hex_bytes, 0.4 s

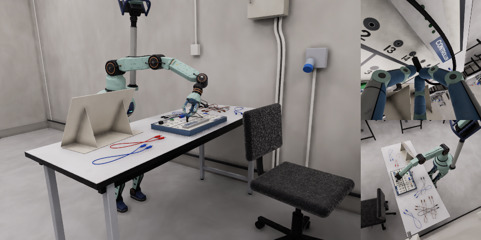R 32 337 1535, -40 77 -49, -10 -57 -81, 6, tips 0 -17 147, 7 1 142, -7 2 143. Base. Camera 1174, -1 23 97, 100 3 0

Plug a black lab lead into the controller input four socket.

8027F0803800800800FFF800800800800800800800800800800800800
